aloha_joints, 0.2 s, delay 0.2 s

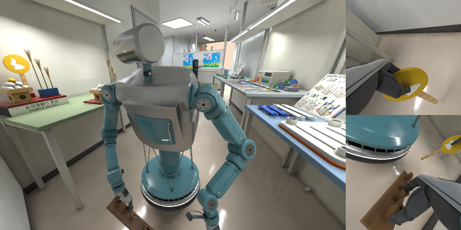R joints 20 27 -48 89 19 -52 -53, 342 -178 263, 14 -42 -90, -4 90 -43, 78, tips 15 3 125, 22 97 127, 5 95 126. L joints 10 40 -35 97 -7 -61 103, 379 334 298, -10 -16 -98, -62 -76 19, 4, tips 15 -38 124, 22 -55 126, 3 -57 126. Torso joints 17. Base. Camera 707 288 1036, -87 -32 -37, -34 94 -1
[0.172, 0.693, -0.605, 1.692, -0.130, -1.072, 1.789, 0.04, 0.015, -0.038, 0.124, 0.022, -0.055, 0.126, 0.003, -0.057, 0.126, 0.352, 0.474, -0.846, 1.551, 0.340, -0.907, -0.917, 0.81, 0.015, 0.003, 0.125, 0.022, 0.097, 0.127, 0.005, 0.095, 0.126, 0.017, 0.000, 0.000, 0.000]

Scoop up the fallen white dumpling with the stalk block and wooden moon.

[0.172, 0.693, -0.605, 1.693, -0.129, -1.071, 1.789, 0.00, 0.018, -0.059, 0.116, 0.020, -0.041, 0.120, 0.004, -0.050, 0.123, 0.350, 0.477, -0.846, 1.556, 0.345, -0.904, -0.919, 0.66, 0.016, 0.020, 0.125, 0.020, 0.093, 0.128, 0.006, 0.086, 0.125, 0.017, 0.009, 0.009, -0.118]
